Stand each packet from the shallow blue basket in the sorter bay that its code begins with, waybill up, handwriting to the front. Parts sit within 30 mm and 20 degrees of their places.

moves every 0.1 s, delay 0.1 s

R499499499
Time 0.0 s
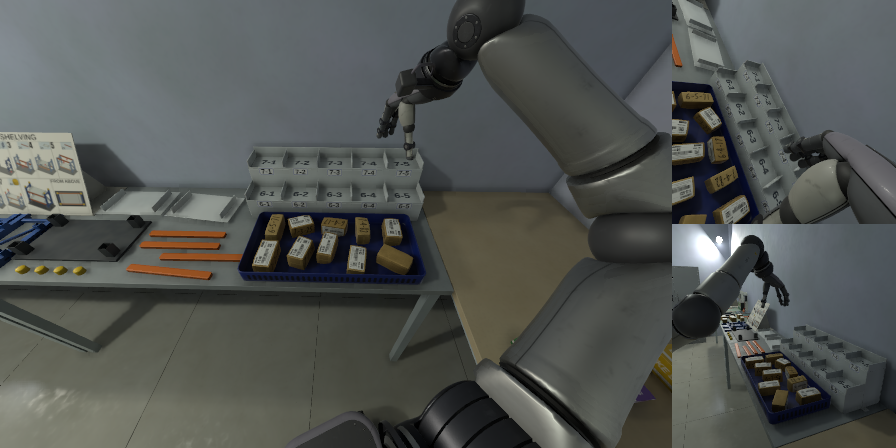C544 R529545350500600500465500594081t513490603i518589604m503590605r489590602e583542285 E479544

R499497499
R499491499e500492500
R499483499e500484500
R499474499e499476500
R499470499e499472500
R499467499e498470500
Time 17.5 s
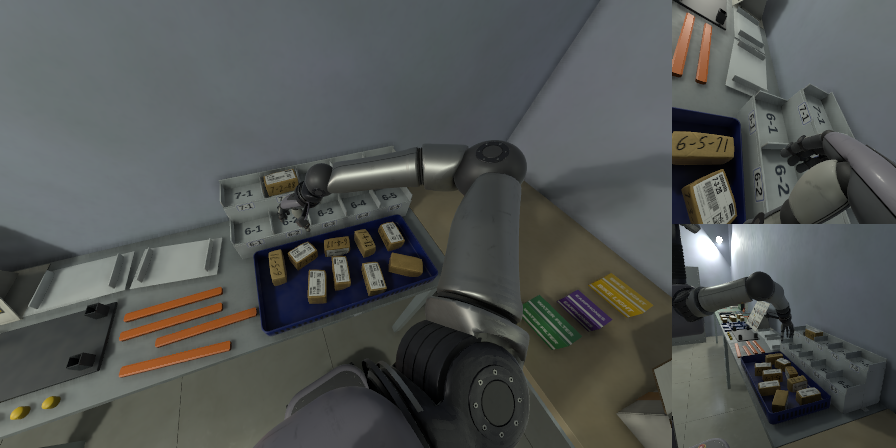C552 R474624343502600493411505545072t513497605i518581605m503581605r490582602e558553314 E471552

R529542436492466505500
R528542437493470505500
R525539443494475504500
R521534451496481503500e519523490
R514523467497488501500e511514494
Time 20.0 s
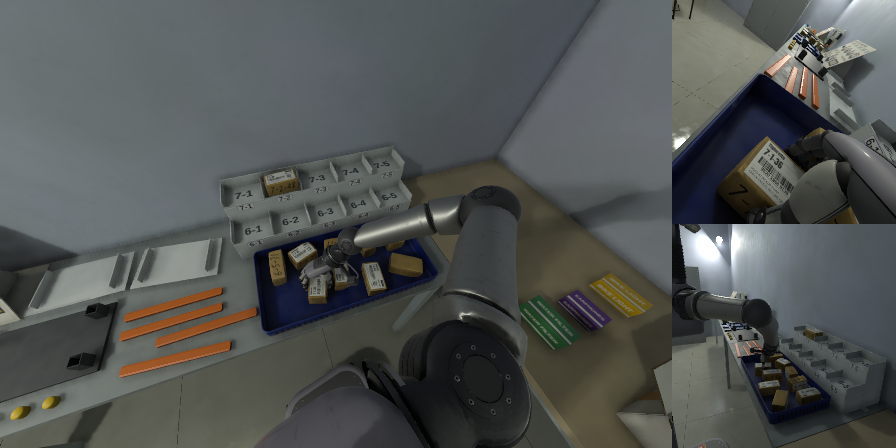C552 R487659314501599483400500496051t513506605i518570606m503569605r490569602e569573312 E471552

Rt500511500i500496500m500500499
Rt500516499i500492500m500498499r500499500
R499497499t500514499
R499487499t500514498i500492499m500495499
R499475499
R500461499
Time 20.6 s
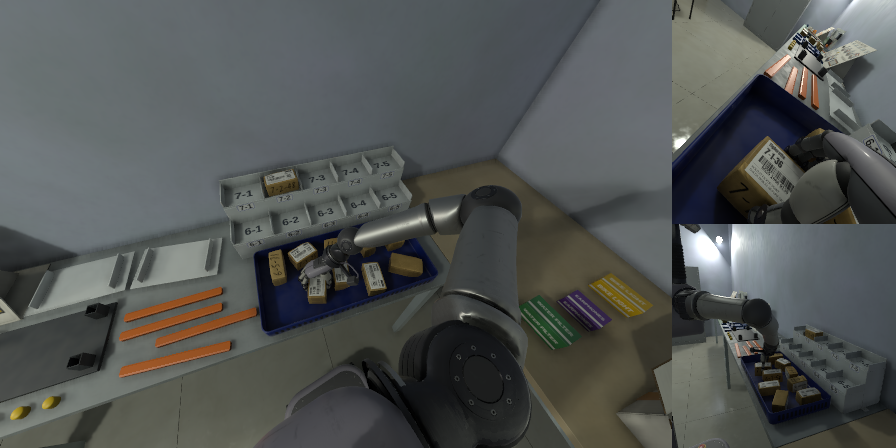C552 R487658314501599483400500496050t513508605i518570606m503571605r489570602e569572311 E471552

R500455499
R500464499
hold
R499491499
hold
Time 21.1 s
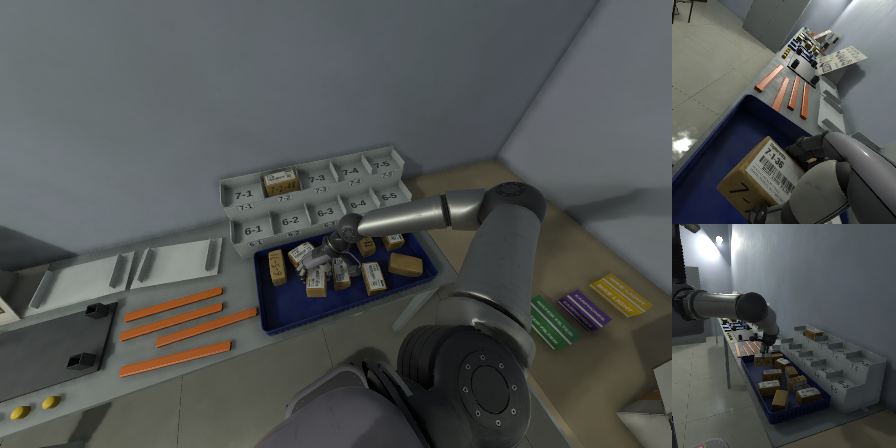C552 R487645314501599483400500496050t513508604i518570605m503570605r489570602e573568308 E471552

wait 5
R499500500
hold
hold
Rt499514499
hold
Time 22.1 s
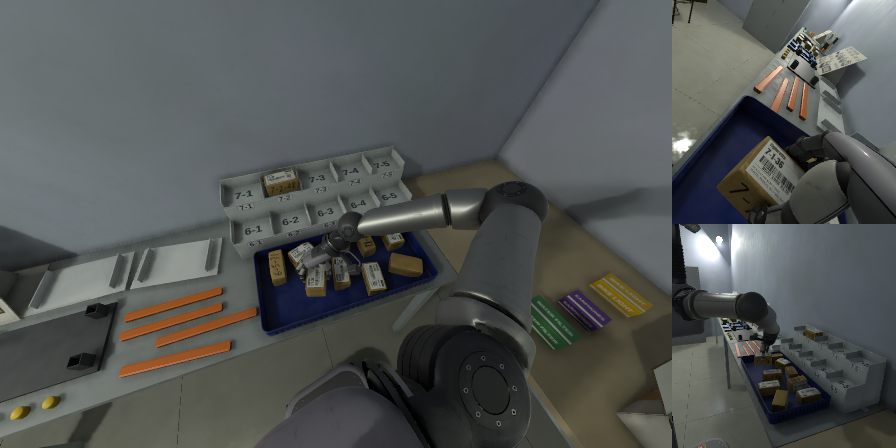C552 R487644314501599483400500496050t513508604i518570605m503570605r489570602e573568308 E471552

hold
R494480505500506500500e503498497
R487461512500512500500
R480445521500520500500
R474438527500526500500
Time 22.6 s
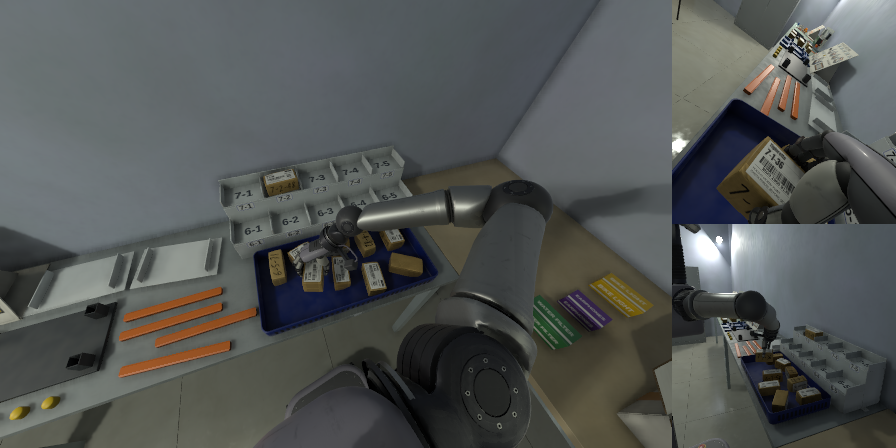C552 R485637317500598483400500503050t512508604i518570605m503570605r489570602e574566308 E471552

R468438532500531500500
R463441536500534501500
R459447540500537501500e468465510
R456452544500539501500e459465511
R452458547500540501500e449466512
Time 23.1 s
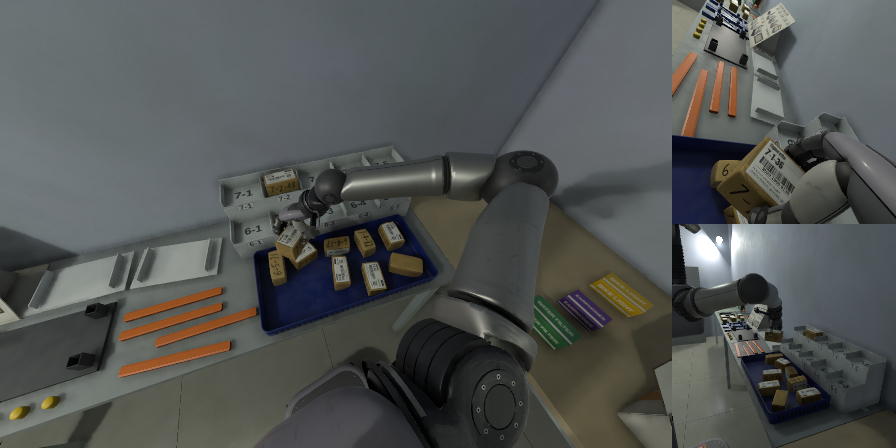C552 R472615331493598484411501545050t512508604i518570605m503570605r489570602e568554310 E471552

R449463550500541501500e440468511
R446471553501539501500
R444478554501537501500
R443486556501533501500
R443494556501529501500e419507504
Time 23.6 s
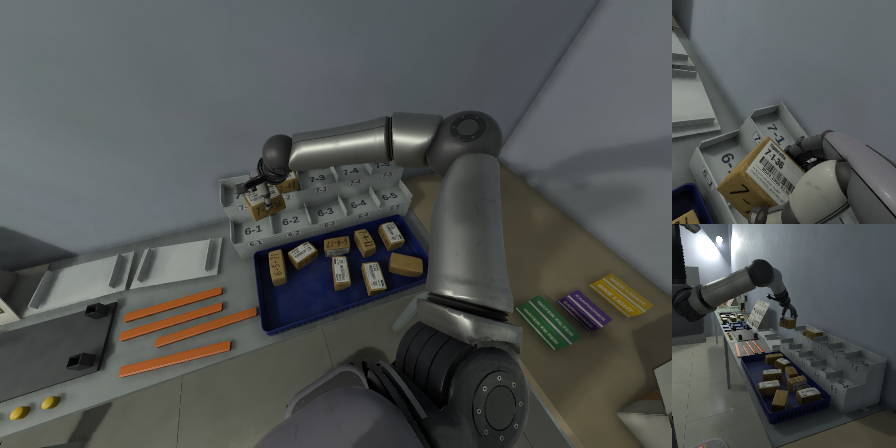C552 R452602352486598490446500584050t512508604i518570605m503570605r489570602e544542314 E471552

R444505555501521501500e421524503
R447515553500513500500
R455526546
R464534537t501514499i499493500m501496500
R478537525501501501500
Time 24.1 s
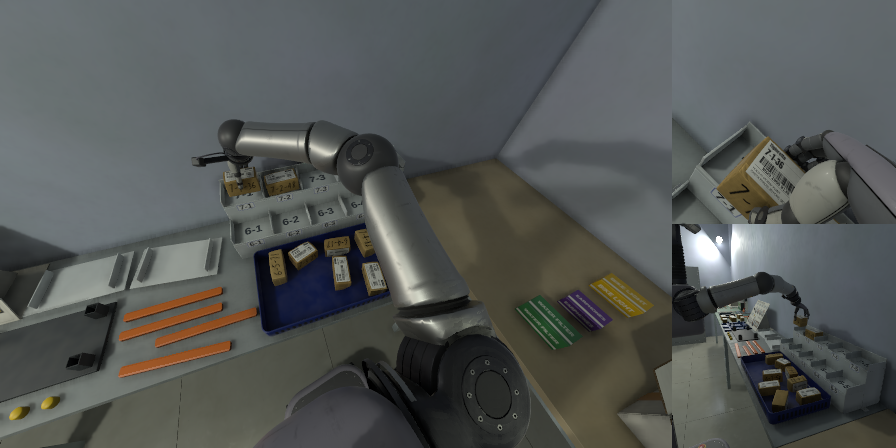C552 R431606374484598494467501594050t512508604i518570605m503570605r489570602e513551315 E471552

R488535514
R496529508
R499522504t501511500i500494500m500497500
R499514501t500504500i500498500m500499500r500499500
Rt500499500i500501500m500501500r500501500
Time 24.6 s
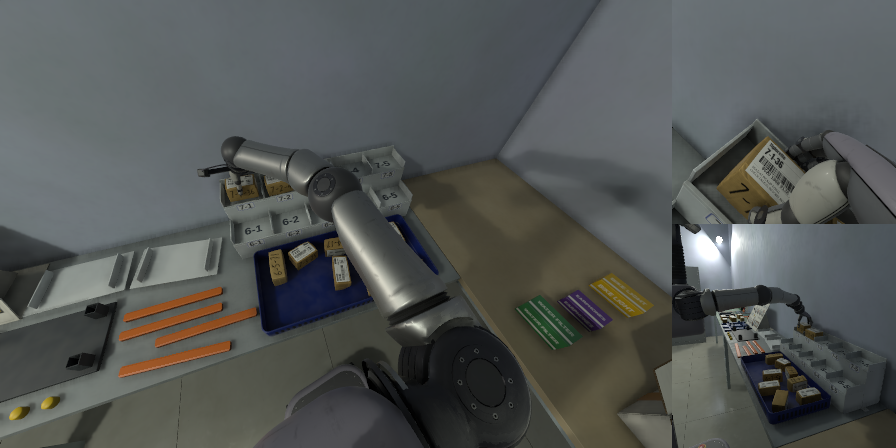C552 R427618380483598495468500595050t513508605i517570606m504570605r489570602e501564314 E471552

R500503499t500498500i500502500m500502500r500503500
Rt500497500i500503500m500504500r500504500
Rt500496500i500504500m500505500r500505500
Ri500504500r500504500
Rt500498500r500503500
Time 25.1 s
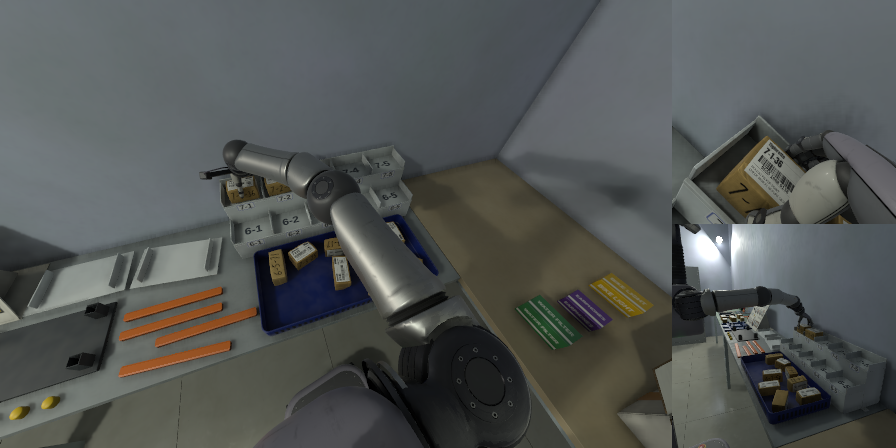C552 R427620380483598495468499595059t513503605i518574606m504575605r489575602e500565314 E471552

hold
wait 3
R501498498
hold
hold
hold
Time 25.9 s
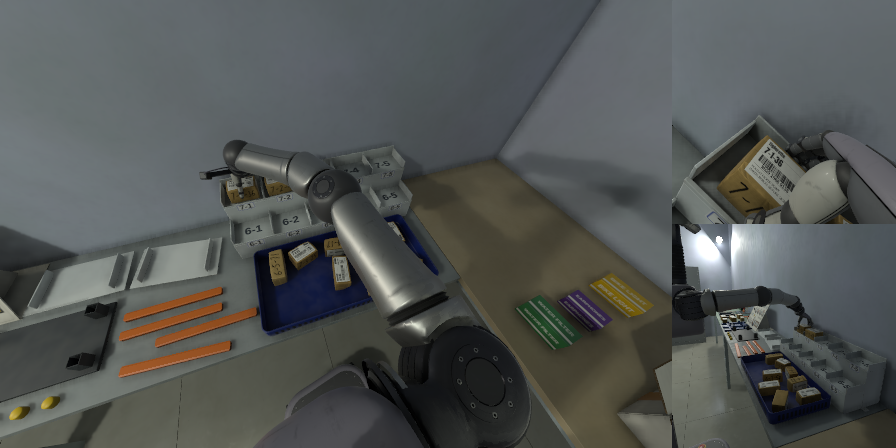C552 R427620380483598495468499595062t513502605i518576606m504576605r489577602e501565314 E471552

hold
R501485498i500501500m500501500r500501500
R503473497500499500500t500499500i500502500m500502500r500502500
R510465492500496500500
R518467485501493499500t500498500i500502500m500502500r500502500e536471510
R532477476501488499500t500498500m500502500r500502500
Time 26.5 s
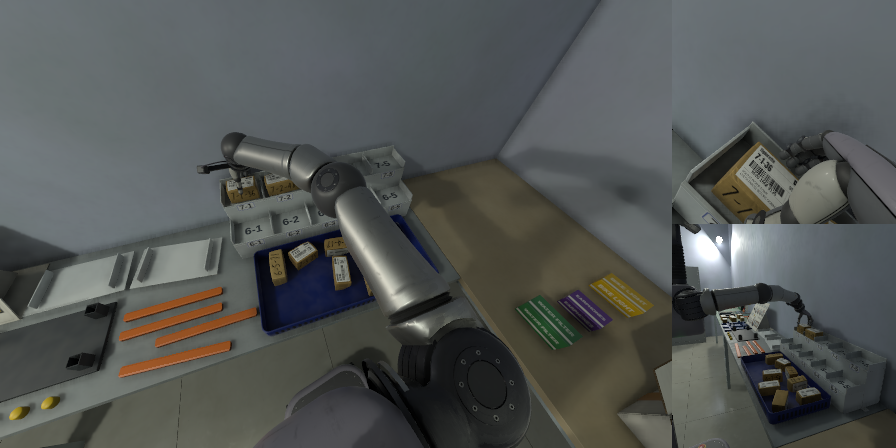C552 R428613379483598495466499594064t513501605i518578606m504578605r489578602e504561314 E471552

R545488468502482499500
R556502460502477499500
R562514455503472498500
R563523453503468498500e583504501
R563529453503465497500
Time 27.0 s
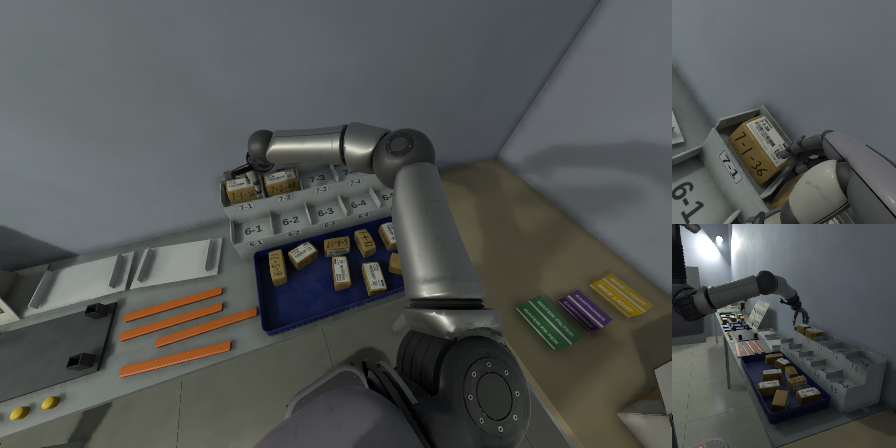C552 R445610368486599494445497583067t513499605i518579606m504580605r489580602e530550318 E471552

R562532454504464497500
R561534456504463497500
R560535457504463497500
R559537457504464497500
R559539458504465497500
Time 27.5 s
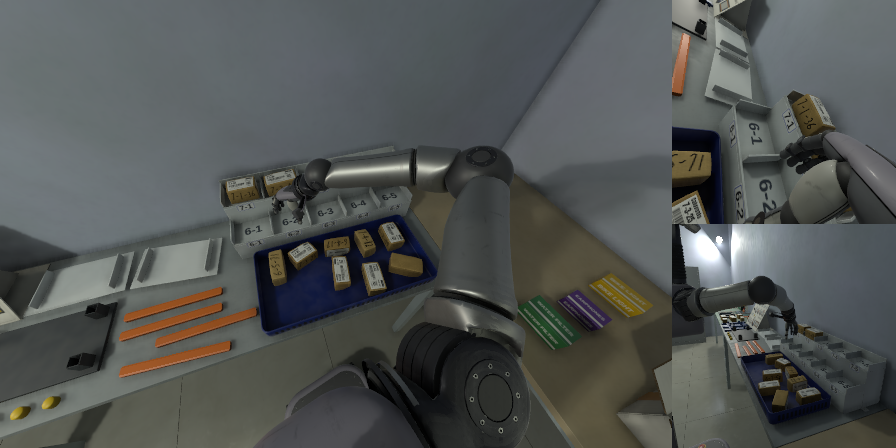C552 R470623350493600495412496548067t513499605i518579606m504580605r489580602e559557315 E471552

R559540458504466498500e550532473
R559541458503469498500e547531470
R558540459503472498500
R553537463503477498500
R545532468502482498500
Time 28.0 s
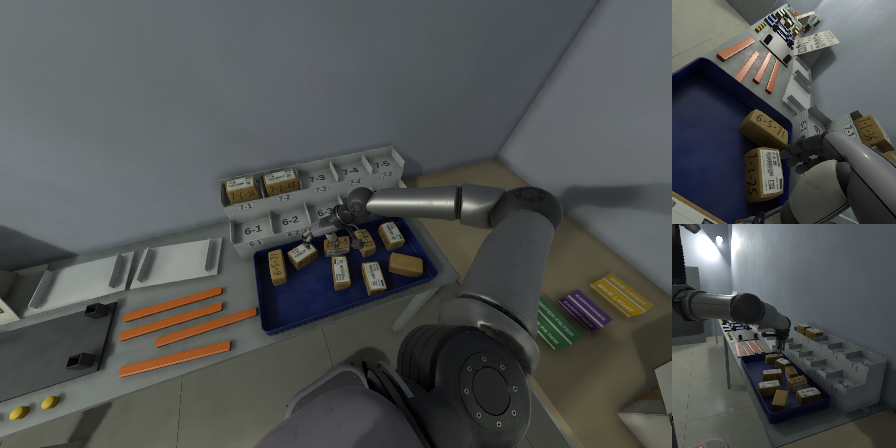C552 R493638334498600498400498505067t513499605i518579606m504580605r489580602e579569304 E471552

R530522478501488499500
hold
hold
R501501498
hold
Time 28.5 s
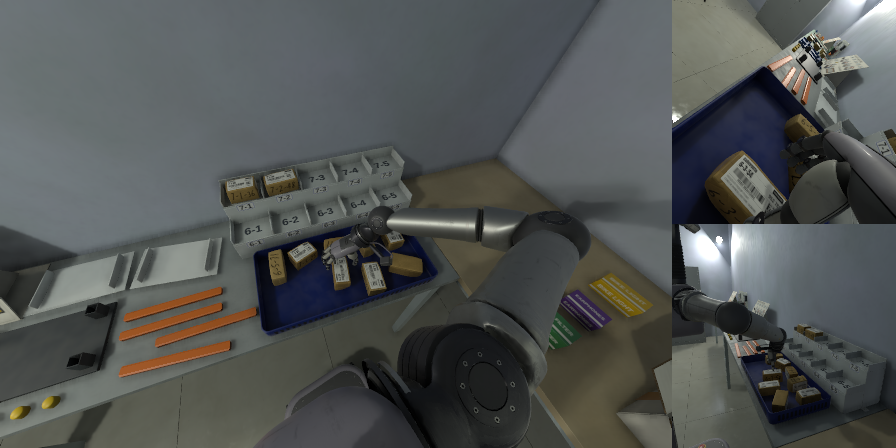C552 R505647326499600500401499488067t513499605i518579606m504580605r489580602e586573297 E471552

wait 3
R499500500
R498500501
hold
R499500500
hold
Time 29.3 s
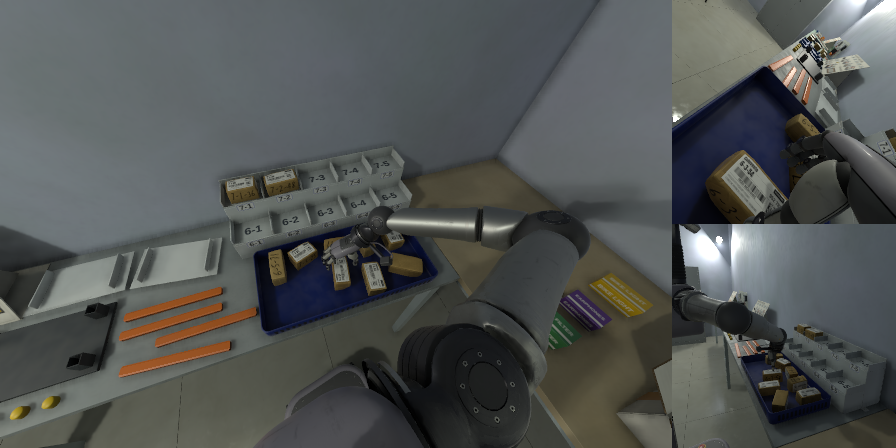C552 R505647326499600500401499488067t513499605i518579606m504580605r489580602e586573297 E471552

hold
R499516499t500503500i500499500m500499500r500499500
R498531498501501499500t500508501i500497501m500498500
R498537499t500501500i500500499m500499500
R499533499t500498500i500501500
R499522499m500501500
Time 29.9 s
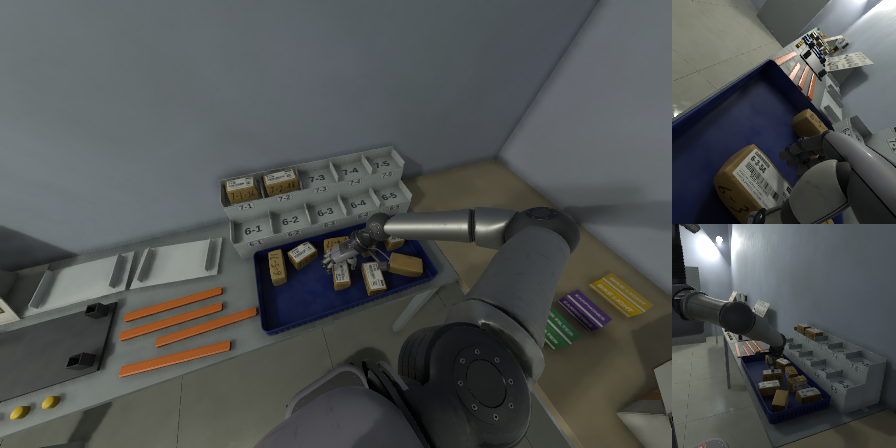C552 R505654326500600500401500488061t513504605i518577606m504578605r489579602e583573300 E471552

R500512499i500501500
R500505499
hold
hold
Rt500503500i500497500m500496500r500497500
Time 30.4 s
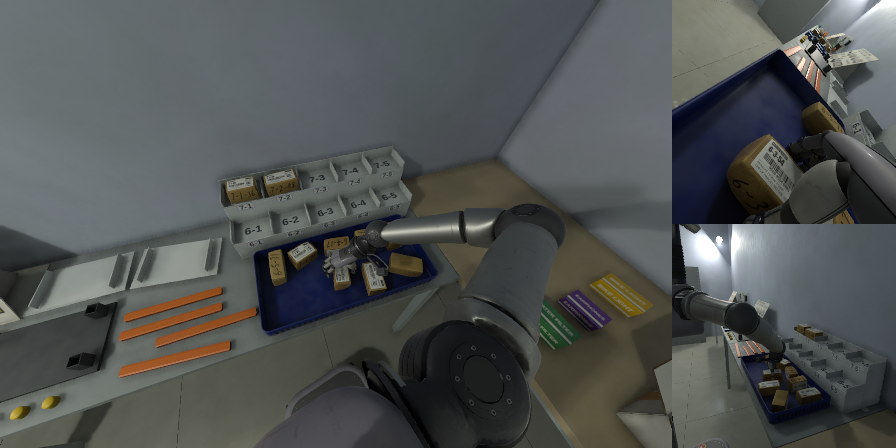C552 R505660325500600500401500489066t513500605i518579605m504579605r489579602e581574302 E471552

Rt500510500i500489500m500488500r500489500
Rt500510500i500489500r500489500
Rt500510500i500489500m500488500r500489500
Rt500509500i500490500r500490500
Rt500501500i500499500m500500499r500496500
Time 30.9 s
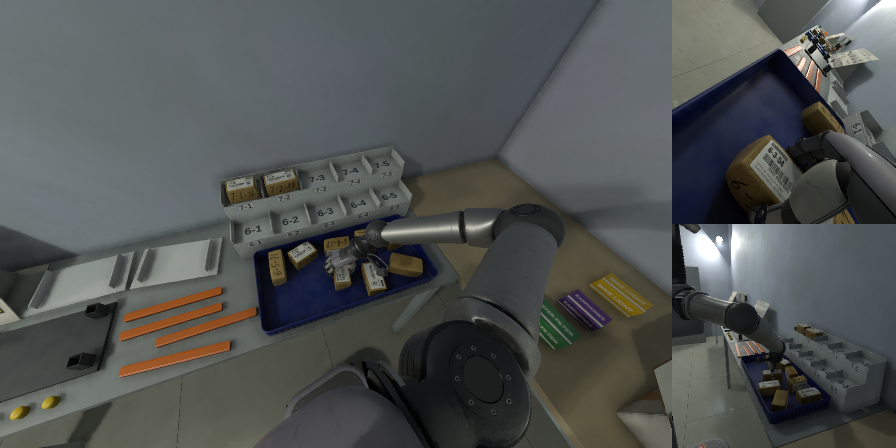C552 R505660325500600500401500489047t513508605i518568606m504567606r489567603e581574302 E471552

Rt500508499i500499499m500500499r500499499
Rt500515498i500496499m500499499r500498499
R499498499m500497499r501499499
R499487499t500515498i500491499m500493499
R499475499
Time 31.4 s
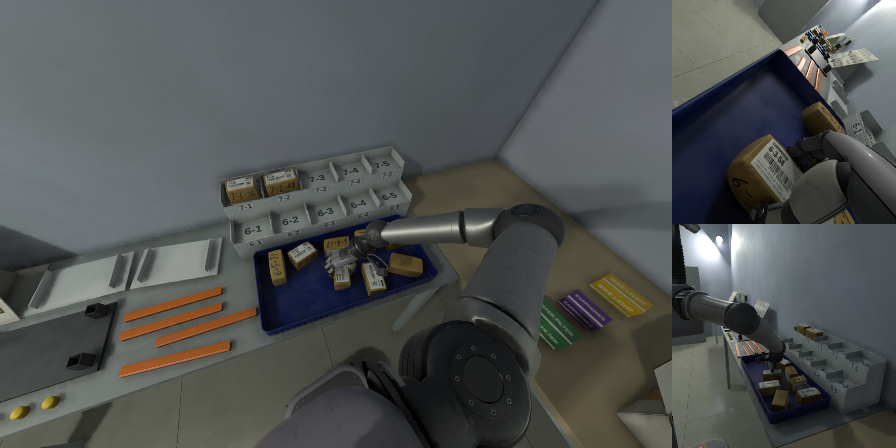C552 R505660325500600500401500489045t514510605i518568605m503567605r489567602e581574302 E471552

R499461500t499514498
R499455499t499515498
R499464499
hold
hold
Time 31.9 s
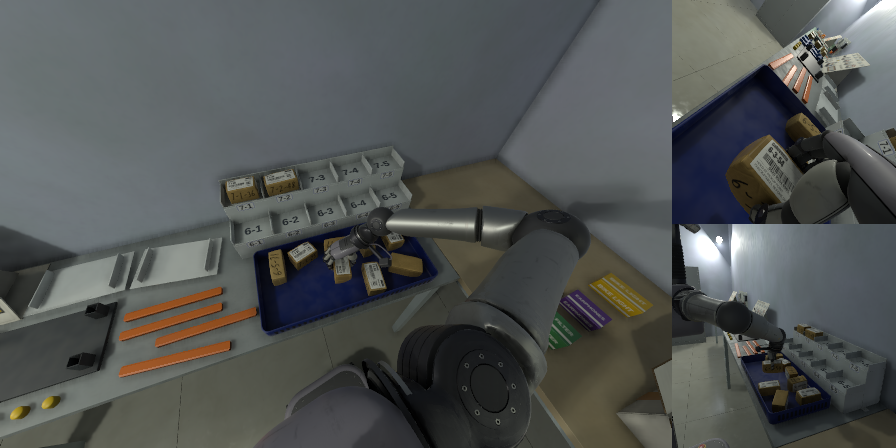C552 R505647325500600500401500489045t513509605i518567605m503566605r490567602e586573297 E471552

hold
hold
hold
R496483512498507496500
R492469526497515491500
R487461540497526488500
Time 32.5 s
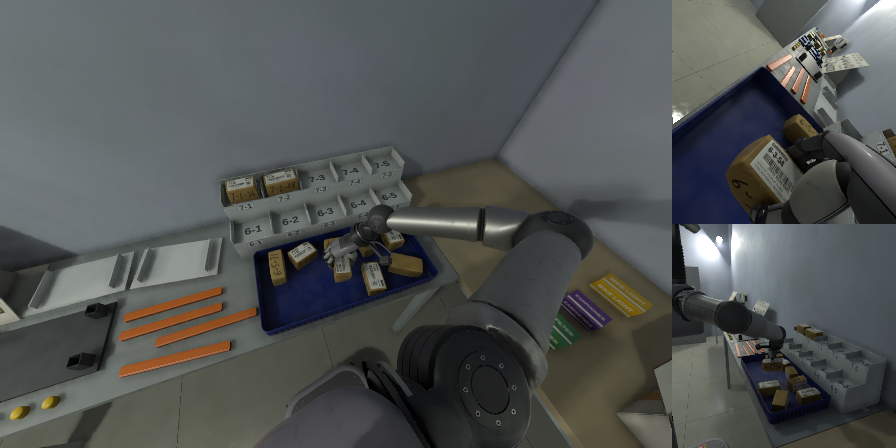C552 R505645326501600500400501490044t513510605i518567605m503566605r490567602e586572297 E471552

R484463549497535486500e475482524
R483469553499542488500
R484475554501545491500
R485482553504547495500
R485488552506548498500
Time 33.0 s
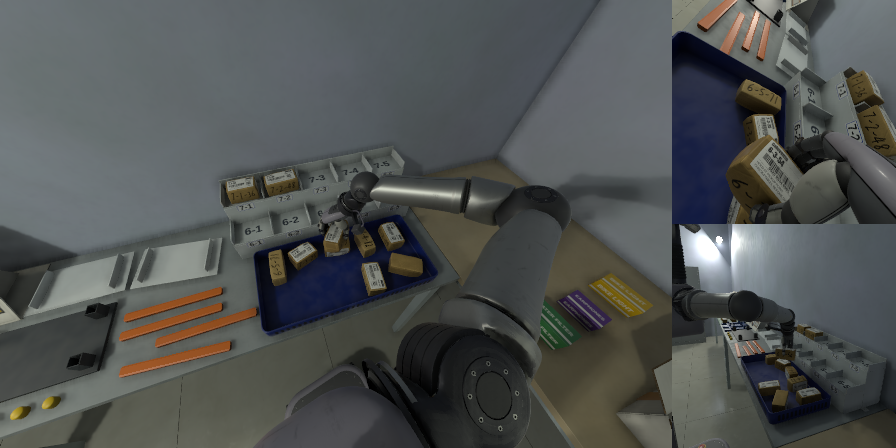C552 R501632344516598492408518535044t513510604i518567605m503566605r490567602e577565305 E471552

R485494553508547503500
R485499553510545506500e472494516
R487508550510541509500e474503515
R489517545510535509500
R491524532508525508500
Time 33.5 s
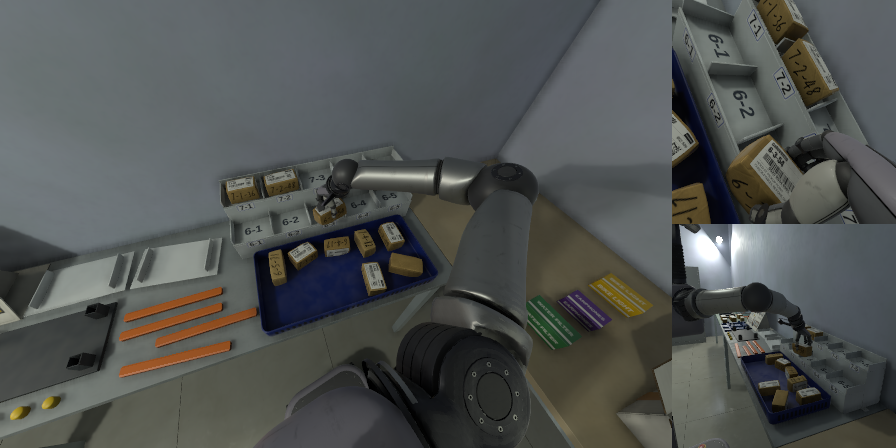C552 R495630366508599493446510584044t513510604i518567605m503566605r490567602e566561312 E471552

R494527520506515505500
R497524509503508503500
R499519504t500511499i500494499m500496499r500499500
R499512501t500504500i500498500m500499500
Rt500499500i500501500m500501500r500501500
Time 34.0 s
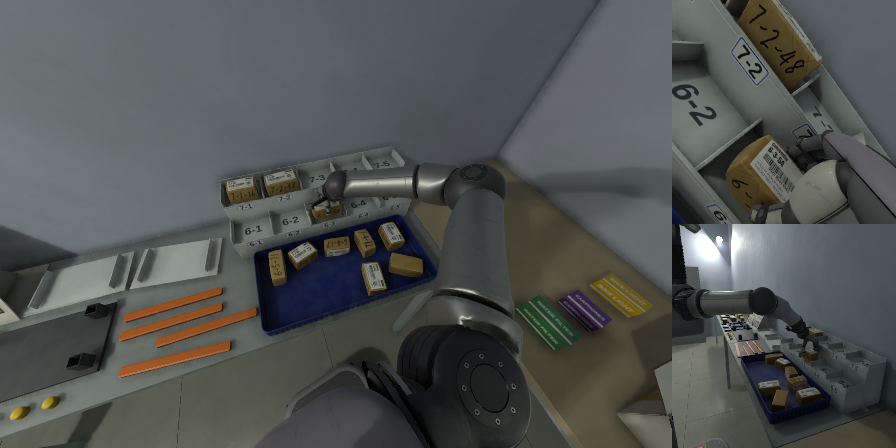C552 R493639375500600499467501594045t513509604i518567605m503567605r490567602e559565316 E471552

Rt500498500i500502500m500502500r500502500
Rt500497500i500504500m500503500r500504500
R500500499t500496500i500504500m500504500r500505500
Ri500505500m500505500r500506500
Rt500499500
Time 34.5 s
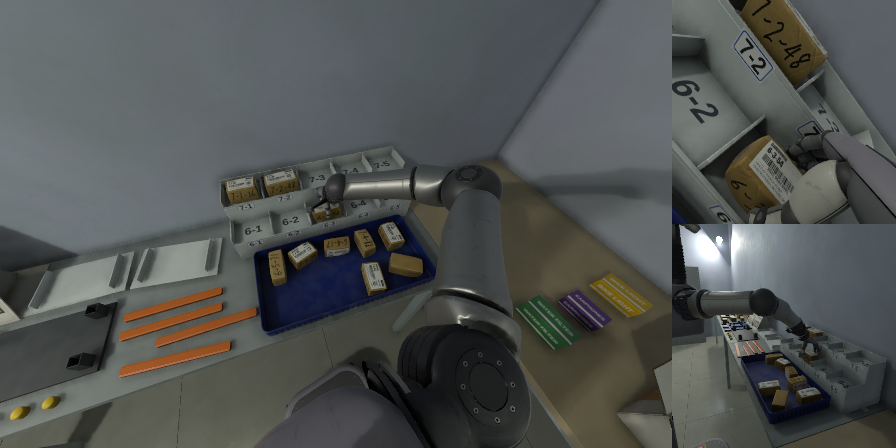C552 R493641376500600500467500594052t513506605i518571605m503570605r490570602e559565316 E471552

hold
hold
hold
R499499498
hold
hold
R500499498
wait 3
R499487498
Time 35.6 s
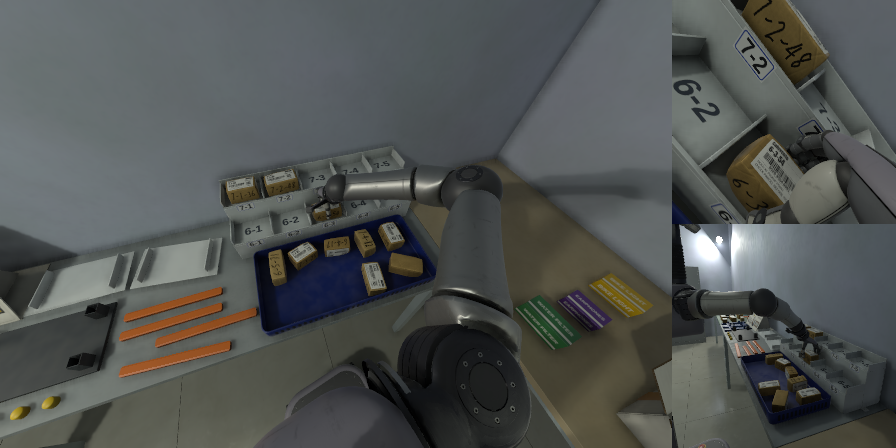C552 R493641375500600499467501594057t513504605i518574605m503574605r490574602e559566316 E471552

R500476496t500498500i500502500m500503500r500502500
R507468494501505500500
R516467493501512499500t500496500i500504500m500504500r500504500
R533473491503524498500t500494500i500506500m500506500r500506500
R547480488504534497500t500496500i500504500m500504500r500504500
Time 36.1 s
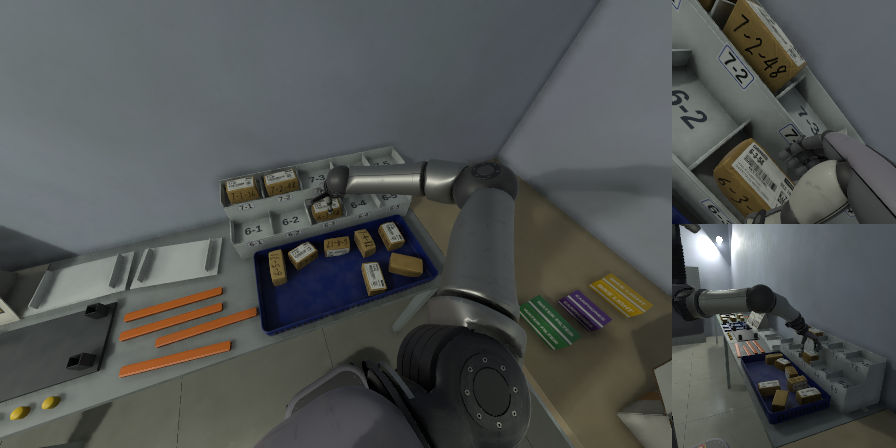C552 R496632374500600500474500597063t513502605i518577605m503577605r490577602e562562314 E471552

R556488487506543497500t500495500i500505500m500506500r500506500
R558495487507547497500e520505489
R558501487507550496500r500503500e511506494
R556507488507551496500t500499500m500501500e505508498
R555511488507552496500
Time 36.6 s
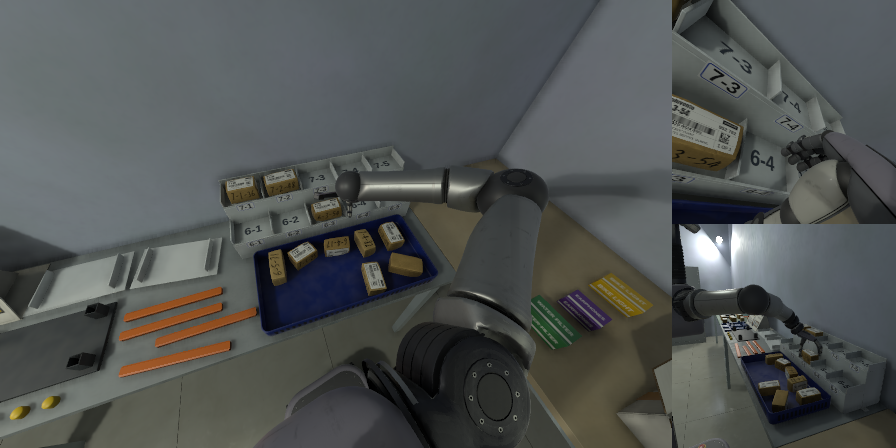C552 R518629369506600506533493594075t513495605i518583605m503584605r490584602e570562310 E471552

R555516488507552496500
R556523488507552495500
R556529488506550495500
R550534490506543496500
R541535491505534497500
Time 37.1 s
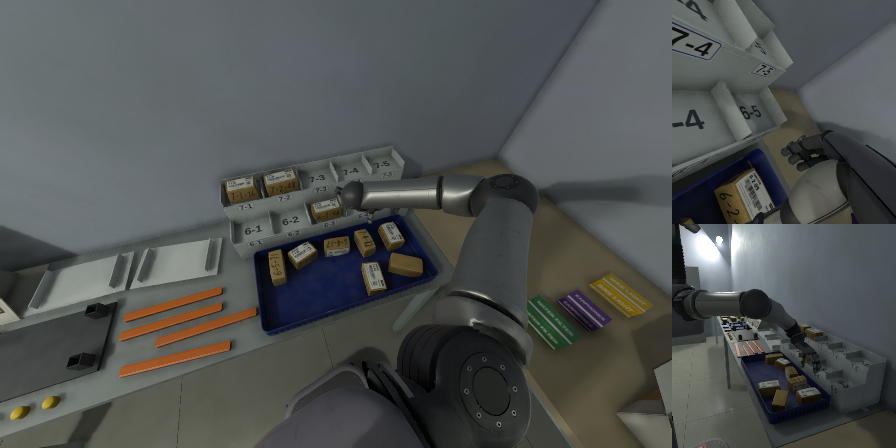C552 R540637365516598506585483549076t513495605i518583605m503584605r490584602e570566311 E471552

R527526494503522497500
hold
hold
hold
hold
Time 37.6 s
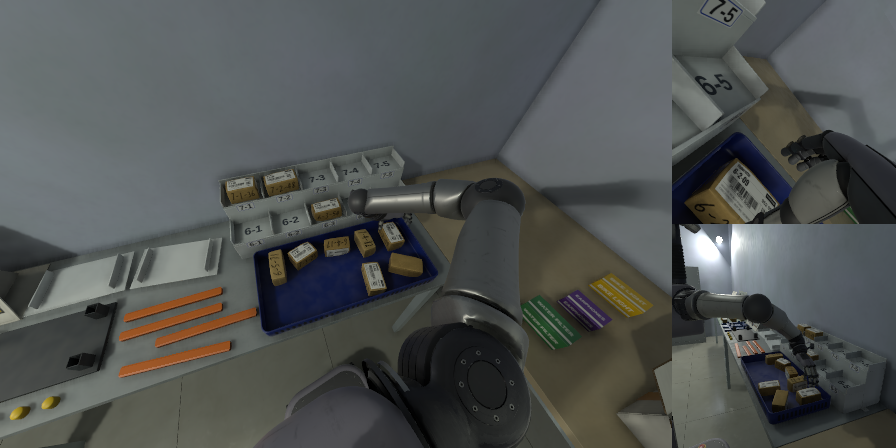C552 R549645363520598505594479526076t513495605i518583605m503584605r490584602e568569312 E471552

hold
R501516499501498501500t500501500m500499500r500499500
R503532498501496501500
R504539498e493516503
R503534499e492515504
R501523499e494513503
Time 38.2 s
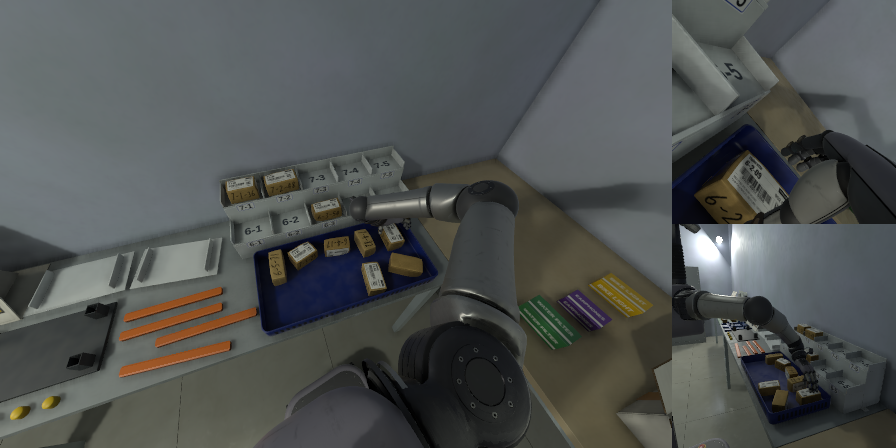C552 R550653363520598506594479529074t513496605i518583605m503583605r490583602e566572313 E471552

R500512499
R500505499
hold
hold
Rt500504500i500495500m500496500r500496500
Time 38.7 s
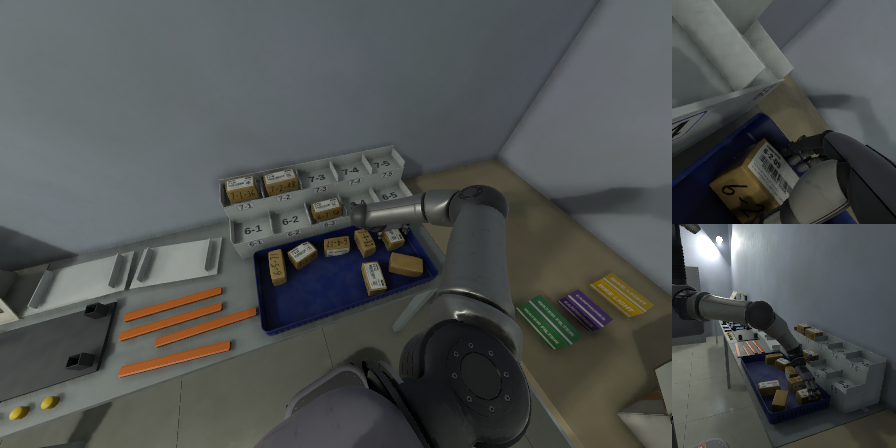C552 R551659363519598507593480529074t513496605i518583605m503583605r490583602e565574314 E471552

Rt500512500i500487500m500488500r500488500
Rm500488500r500488500
Rt500510500i500488500m500488500r500488500
Rt500499500i500499500m500499500r500495500
Rt500506500i499498500r500499500
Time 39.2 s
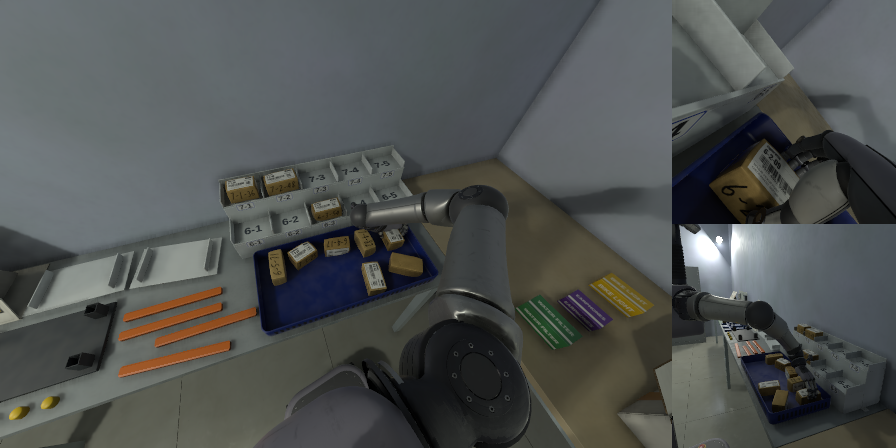C552 R551659363519598507593480529055t513504605i518571605m503571605r489571602e565574314 E471552

Rt500513500i499496500m500501500
Rt500517499i500493500m500498499r500499500
R499497499t500514500i500493500r500499500
R499487499t500515499i500490499m500495499r500498500
R500475499
R500461499
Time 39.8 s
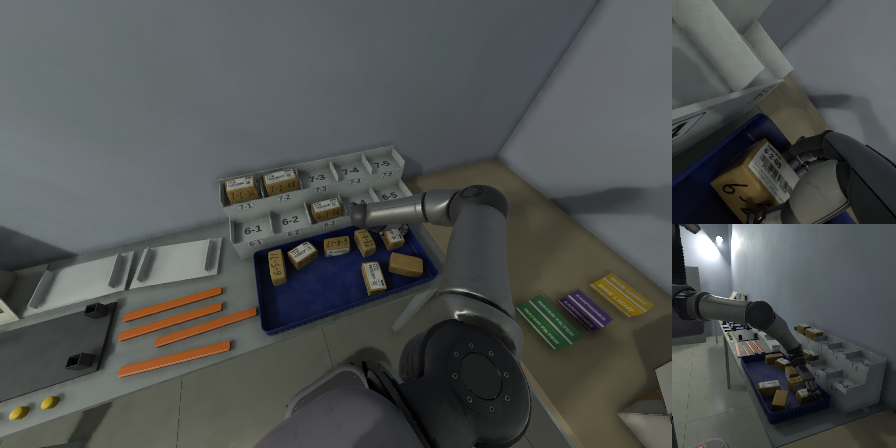C552 R551658363519598507593480529053t513506605i518572605m503572605r489572602e565574313 E471552

R500455499i500491500
R500464498
R499478498
hold
hold
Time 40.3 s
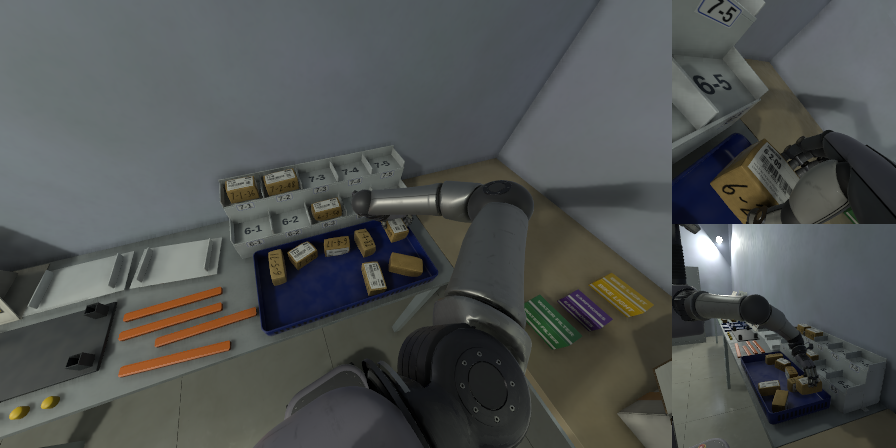C552 R551644362519598507593480529053t513506605i518571605m503571605r489572602e570569311 E471552

hold
hold
R490480500500492500500
R479460500500483500500
R464444499500472500500
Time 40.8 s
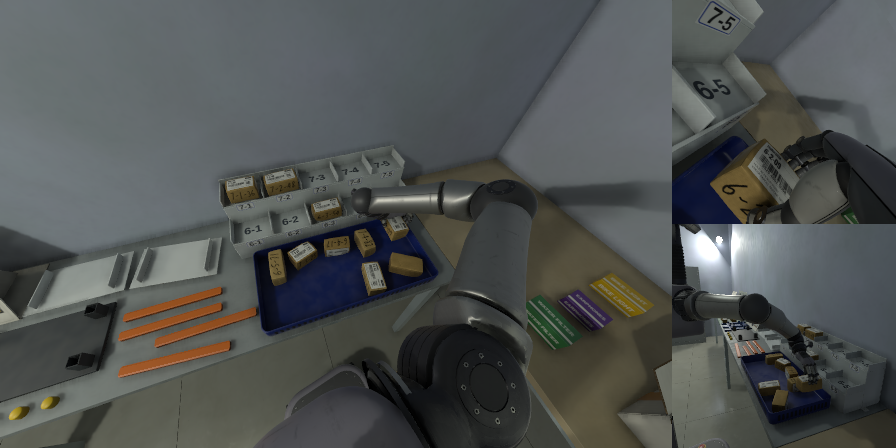C552 R549641362519598507592480533053t513506605i518571605m503571605r489572602e571568310 E471552

R452439498500464499500e513487490
R441443498500456499500e508489493
R433450498500451499500e503487496
R426460498500447500500e498486499
R421470498501445500500e494488502
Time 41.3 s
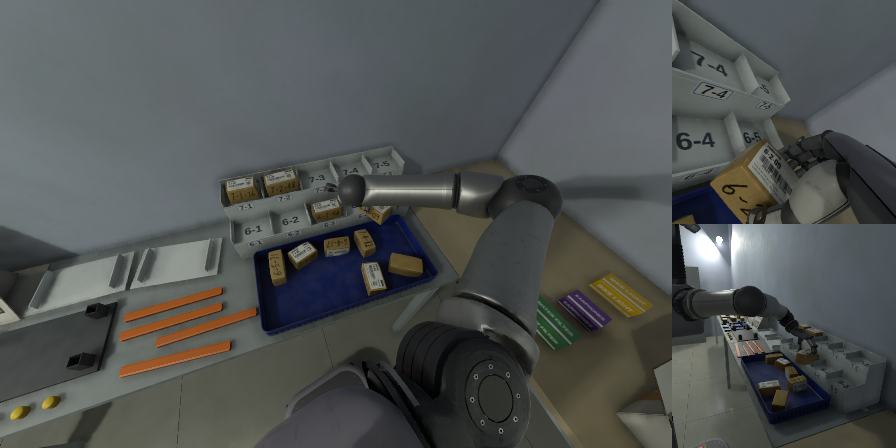C552 R528620363513598515561480576053t513506605i518571605m503571605r489572602e575563307 E471552

R418481498501445500500e488490506
R416490499501447500500e480492511
R415500500500450500500
R415509500500456500500
R416520500500465500500
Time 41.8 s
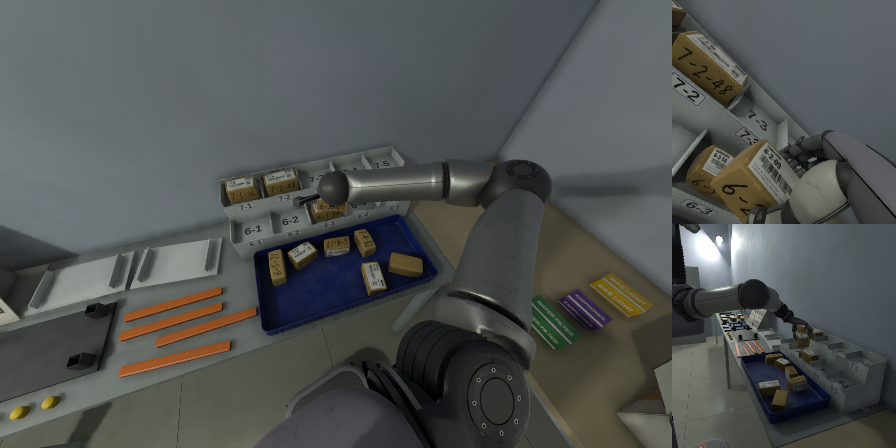C552 R495614364500598521495479598053t513506605i518571605m503571605r489572602e569558310 E471552

R420529501500476500500
R430540502500486501500
R442546503
R461546503
R477541503e470524508
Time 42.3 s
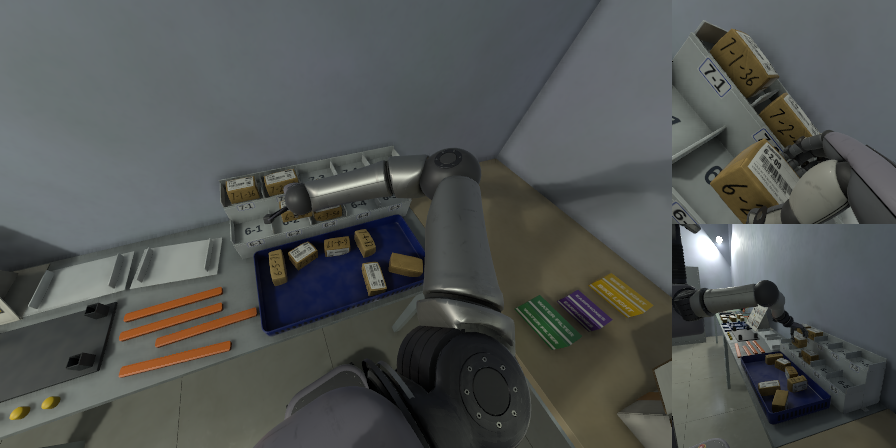C552 R467628365495598520468479593053t513506605i518571605m503571605r489572602e548559319 E471552

R489533502
R495524502t499511499i500493500m500497500
R498515501500500500500t500504500i500498500m500499500r500499500
Rt500499500i500501500m500501500r500501500
Rt500498500i500502500m500502500r500503500
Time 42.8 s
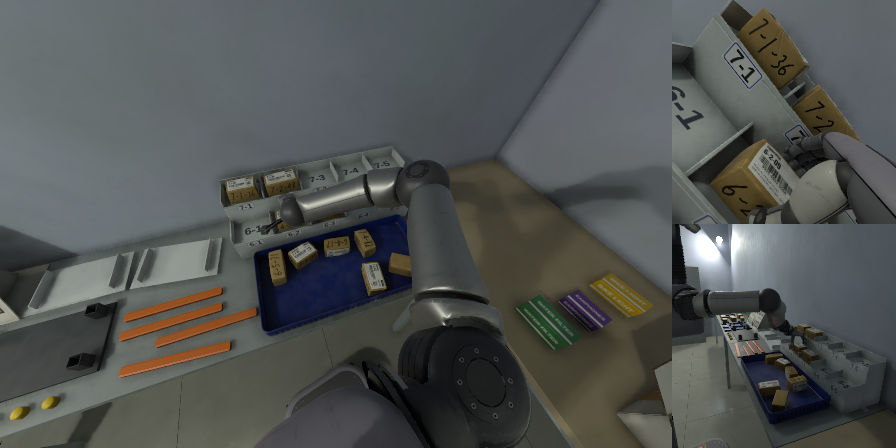C552 R463639367494598520468479593054t513505605i518572605m503572605r489572602e540566321 E471552

Rt500497500i500504500m500504500r500504500
Rt500496500i500504500m500505500r500505500
Rt500496500i500505500m500505500r500505500
Rt500498500r500504500
Rt500499500
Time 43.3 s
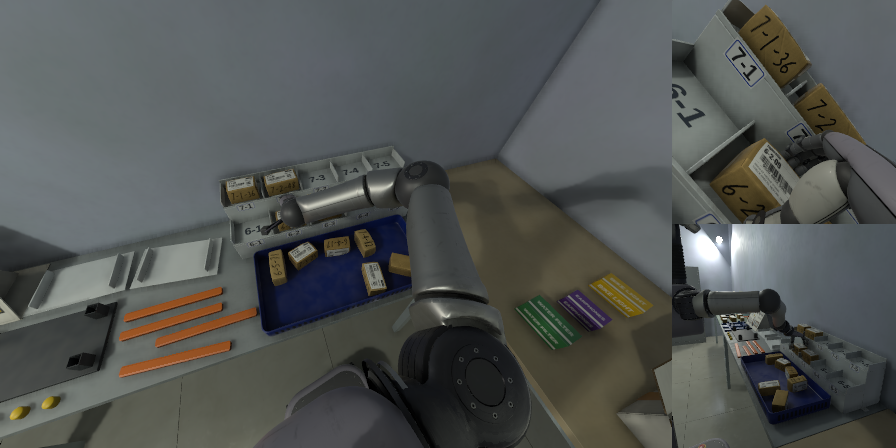C552 R463640367494598520468479593066t513500605i518578606m503578605r489578602e539567321 E471552

R500497499
R500487499
R501476498500501500500m500501500
R506469494499504499500
R513468489498509499500t500499500i500502500m500502500r500502500
R526475481496517498500
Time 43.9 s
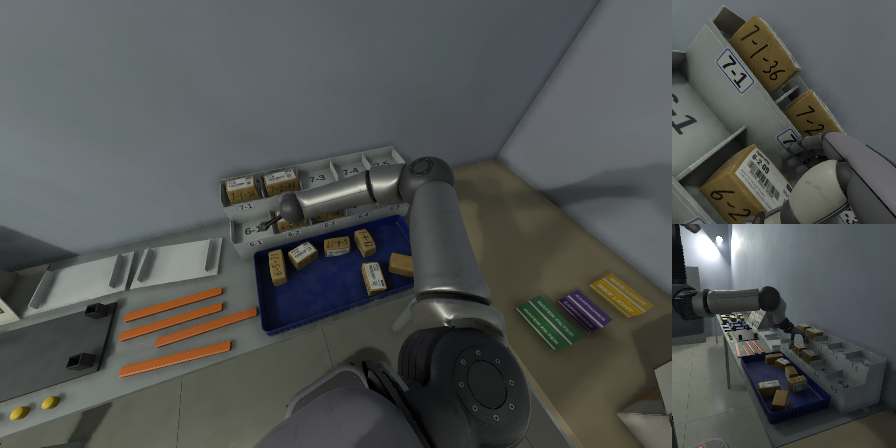C552 R464634367494598520470480593067t513499605i518579606m503579605r489579602e541564321 E471552

R540484473494526497500t500498500i500502500m500502500r500502500
R552495467492535495500e517495496
R559503463490542494500
R560509463489547493500
R560512464488550493500
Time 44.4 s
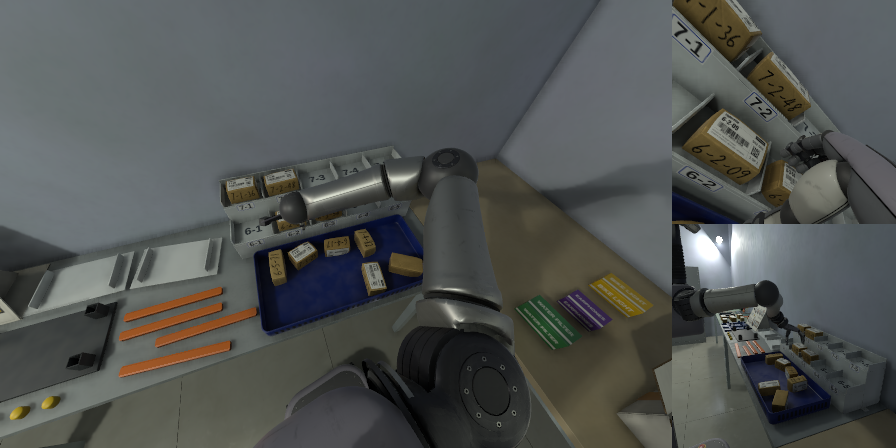C552 R480628357504599511504489599071t513497605i518581605m503581605r489581602e547559319 E471552

R559515465488551492500e507509500
R559517466488552492500e509514500
R559520465488552492500e510510499
R560522465488551492500e515503496
R561525464489549492500e520501494
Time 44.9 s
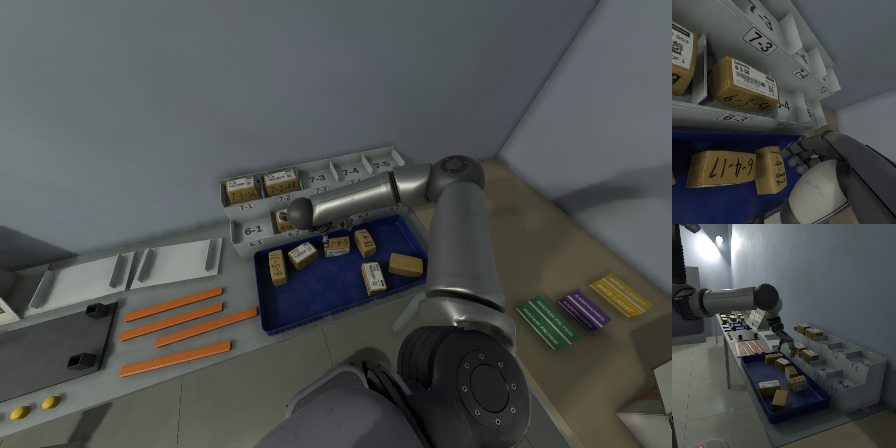C552 R503635342512599488566501575071t513497605i518581605m503581605r489581602e551563319 E471552

R561527464489546493500
R556527467491539494500
R548526471493530495500
R532518480496519497500
hold
